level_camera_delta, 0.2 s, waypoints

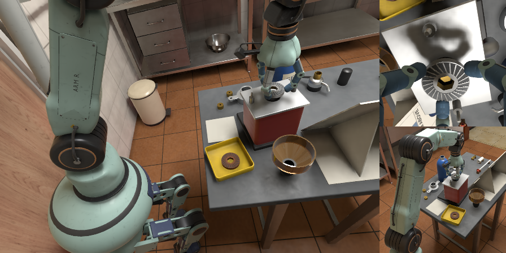R 157 389 451, -2 100 0, 60 1 80, 51, tips 0 -30 146, 30 18 146, -31 18 146. Base. Camera 583, -15 73 66, 98 20 0

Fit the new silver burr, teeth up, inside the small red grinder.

R499506500501499499485t500518493i476488491m524486490
